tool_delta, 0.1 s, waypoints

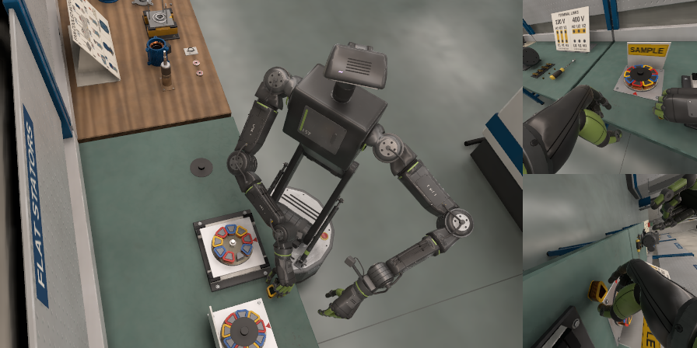R 236 1510 479, -44 84 -33, 61 1 -79, 30, tips 15 16 124, 15 78 126, 6 44 74, -10 40 66, -21 39 60. L 389 1408 402, -37 90 21, 49 0 87, 29, tips 15 -16 125, 15 -77 125, 6 -43 74, -10 -40 66, -21 -39 60. Base. Camera 1551, 11 84 53, 99 -12 0

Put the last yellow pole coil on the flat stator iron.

R503500503499500499501t500499500i500500500m500500499r500500500l500500499 L501500500500500500499t500500500i500500500m500500500r500500500l500499499 B500500500
